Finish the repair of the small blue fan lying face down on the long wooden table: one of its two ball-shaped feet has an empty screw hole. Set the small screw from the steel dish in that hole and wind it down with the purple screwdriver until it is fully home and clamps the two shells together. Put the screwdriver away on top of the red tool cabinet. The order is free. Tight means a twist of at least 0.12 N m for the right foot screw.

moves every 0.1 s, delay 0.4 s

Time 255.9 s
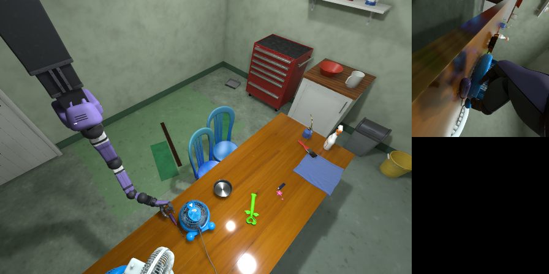C549 R436859377553537424582500557019t515521622i515574623m506536587r492532578l482533570e339791444

R499509500
R500506501
R500504500
hold
hold
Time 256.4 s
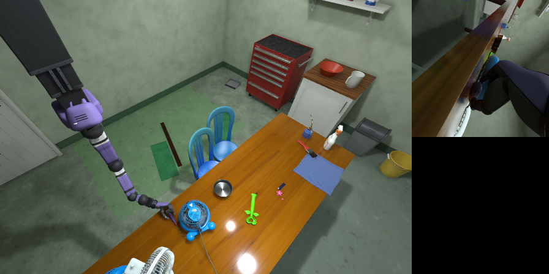C549 R436866376553537424582500557019t515521622i515574623m506536587r492532578l482533570e343791439

hold
Rt500505500i500495500
hold
Rt500505500i500495500
Rt500504500i500494499
Rt500504500i500494499
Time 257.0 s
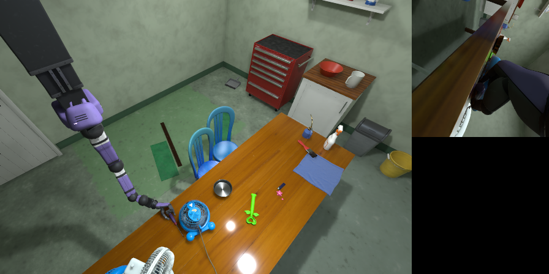C549 R436867376553537424582500557019t515521622i515574623m506536587r492532578l482533570e344791438

Rt500504500
Rt500503499i500499500m500500499
Rt501510497i501492499m501499497r500499496l501499498
Rt502517494i503485497m501498496l502499496
Rt502517494i503482496m500498496r500499496
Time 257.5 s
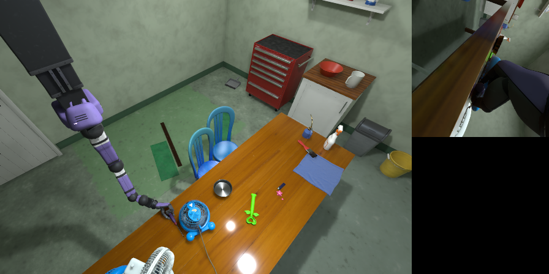C549 R436867376553538424582500557009t515527622i515566622m506536587r492532578l482533570e344791438

Rt502520494i503480495m500498496r500499496l502499496
Rt502519493m500498496r500499496l501499496
Rt502520493m500499496r500499496l501499496
Rt502514495i501488497m500499496r500499496l501499496
Rt501510497i500493498m500499496r500499496l501500496
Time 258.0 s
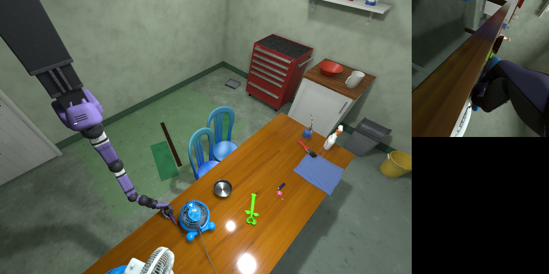C549 R436867376553538424582500557005t515529621i516565623m506534583r492531575l483532567e344791438

Rm500499496r500499496
Rm500499496r500499496l500500498
R500498500t501515495i502485497r500500496l500501499
R500496500t502521492i503479494m500500497l500501499
R500493500i503478494m500500497r500500497
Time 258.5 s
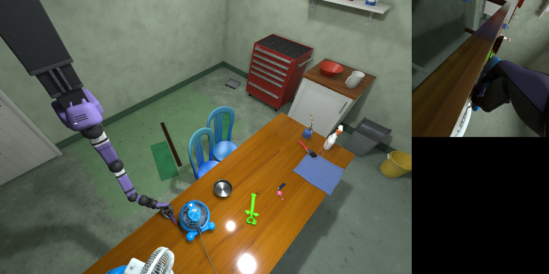C549 R436867376553538424582500557004t515529622i516565622m506532577r492529569l484530560e344791438

R500489500t502522492r500500497
R500487500m500501498l501500500
R500485500
R500485500t503525490i504478493
R500486500t504529487i505473490
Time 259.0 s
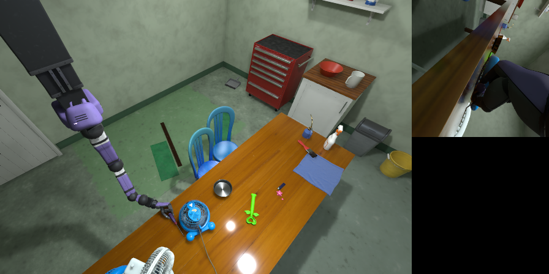C549 R436865376553538424582500557003t515529622i516563622m507532572r492529565l483531557e343791439

R500490500t505533484i506469487
Rt505537481i506465485m500500499
Rt504530483i506470482
Rt505533480i508466478
Rt499495505i500501500m500504517r499503514l499501514
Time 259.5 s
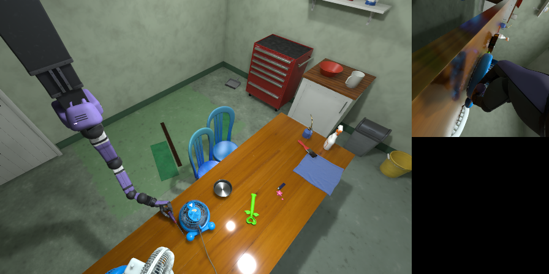C549 R436858377553538424582500557000t516535620i517557621m507533571r492529564l483531557e340791444

R500502500t500497504
R500505501t500499503
R499507501t499503501i499501501
R499507501t499504500i498510502
Ri499507502
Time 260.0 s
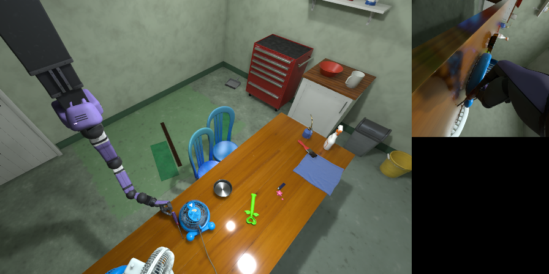C549 R436857376553538424582500557000t515542620i517553620m507534578r492530572l483531563e339791445

Ri500497499
Ri501496499
hold
Ri500499500
Rt499497499i499504501
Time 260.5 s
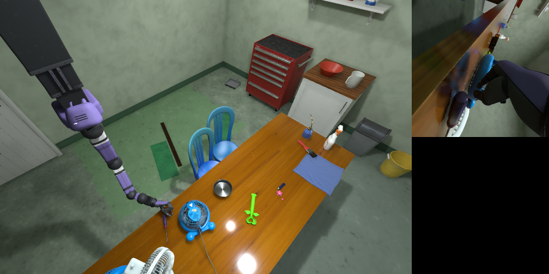C549 R435860377553537424582500557000t516541623i516561622m507537585r492532579l482532570e340791444

R499498499500501500500t499486499i498512502
R497496499500503500500t499480499i498518502
R494495498500506500500
R491495497500508500500i500508500
R489497496500509500500
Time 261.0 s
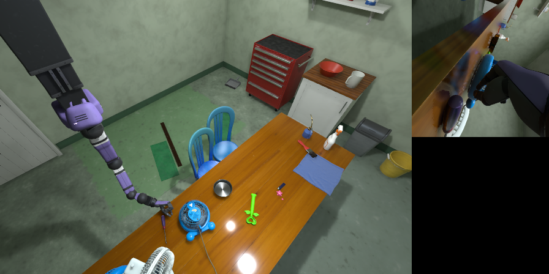C549 R435860377553538424582500557000t516539623i516558621m507537586r492532579l482532570e340791444

R488499496500510500500
R487500496500511500500
R487500496500510499500
R487501496499510500500
R488502495499510500500
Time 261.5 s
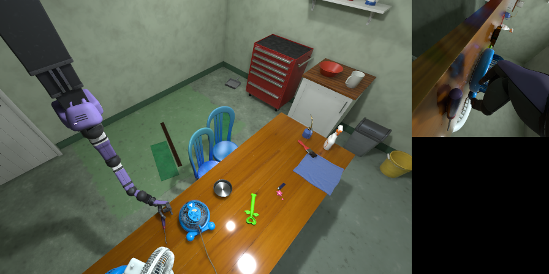C549 R431858375543538418589500546020t515521622i515574623m507537587r492532579l482532570e336790448

R490506497500509500500
R492510497500506500500
R496512498500503500500
R499513499
R500512500
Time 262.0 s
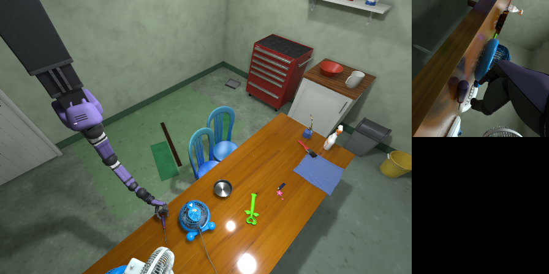C549 R424859373528537411596500530020t515520622i515575623m507537587r492532579l482532570e330789451

R500509500
R500506500
R500504500
hold
R500501500
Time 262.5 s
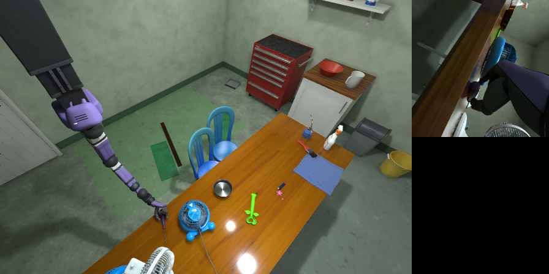C549 R422865372524537410597500526020t515520622i515575623m507537587r492532579l482532570e331790448

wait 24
R499500500t500506500i500489499
R498501499
hold
Rt500504500
Rt501500500i500501500
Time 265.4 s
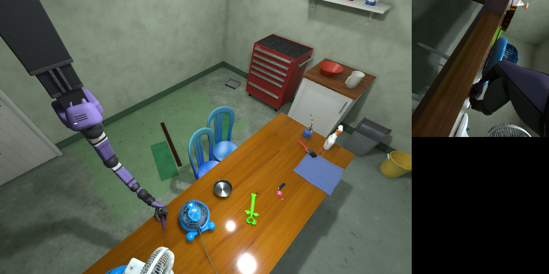C549 R422866372524537410597500526020t515520622i515575623m507537587r492532579l482532570e332790447

Rt501508498i501493499m500499498r500499497l500500499
Rt502513496i502488497m500498496r500499496l501499496
Rt501510497i501491498m500498496r500499496l502499496
Rt501511497i501490498m500498496r500499496l502500496
Rm500498496r500499496l502500496
Rm500498496r500499496l501499496
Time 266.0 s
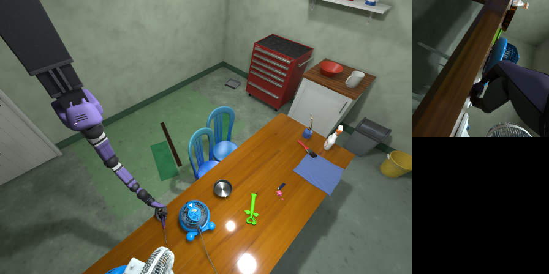C549 R421866372524537410597500526009t515526622i515565623m507536586r492531578l482532570e333790447

Rm500499496r500499496l501499496
Rt501508498i501492498m500499497
Rt500503500i500498500m500500501r500500501l500501501
Rt500499500i500501500m500501503r500501502
Rt500498500i500502500
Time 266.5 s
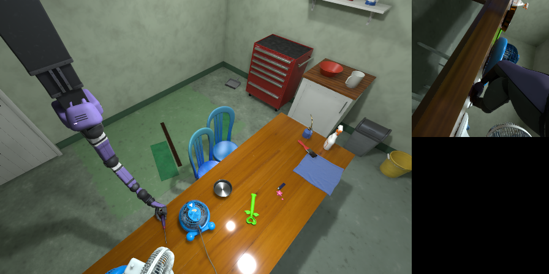C549 R421866372524537410597500526006t515527621i515564622m507533580r492530572l484530562e332790447

Rt500497499i500503500l500500502
Rt500497500l500500501
Ri499503500l500500501
Rt501500500i500503500m500501503r500500502l500500503
R500500500499500501500t501501500i500503500r499501503l500500504
R500500500498500508500m500501503
R501500500496500515500m500502503r500501502l499500503
R501500500495500518500r500500502
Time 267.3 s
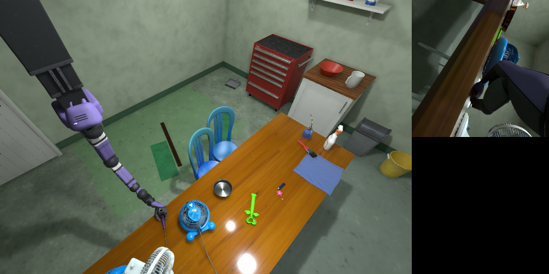C549 R421867372524537410597500526013t514523622i515569623m507534581r492530573l483531563e332790447

R501500500495500517500l500501502
R501500500497501510500m499500501l500502503
R500500500499501504500
Rm500500501
Rt500503500i501492499
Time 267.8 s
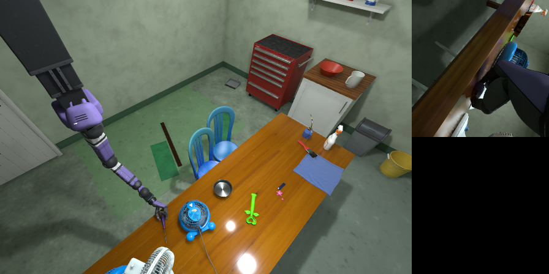C549 R421867372516537408594521525014t515524621i515571623m507536586r491531578l482531568e331790446

Rt500504500i501491499
Ri501493499
Rt500503501i500499500
Rt500504499i500498500r500500499
Rt502516495i502486497m500499496r500499496l501499498
